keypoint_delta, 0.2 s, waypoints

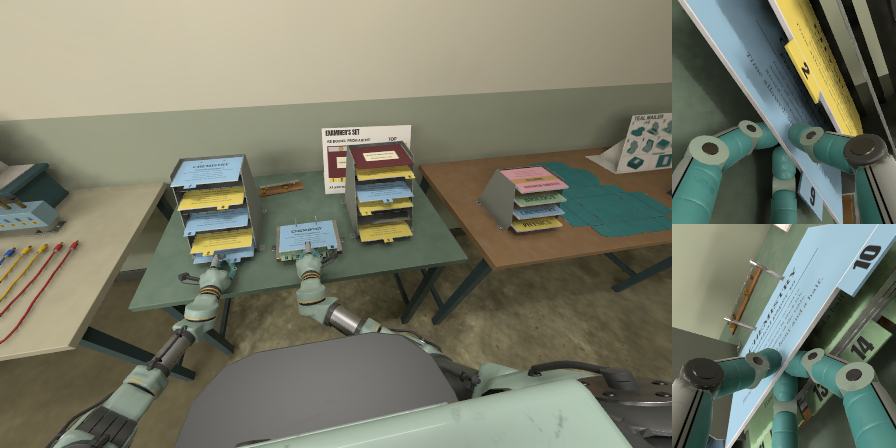R -97 655 486, -15 30 94, 4 95 -30, 1, tips 0 -11 145, 6 5 146, -6 5 145. L -407 689 460, -16 26 95, -4 -97 26, 8, tips 0 12 147, 10 -6 147, -10 -6 147. Base. Head -9 47. Camera 719, 0 73 68, 100 0 0

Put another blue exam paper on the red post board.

R500500500500492503501508498t500498502i505502501m495501501 L500500500500508498499492502t500501500i495503500m505503500 B500500500
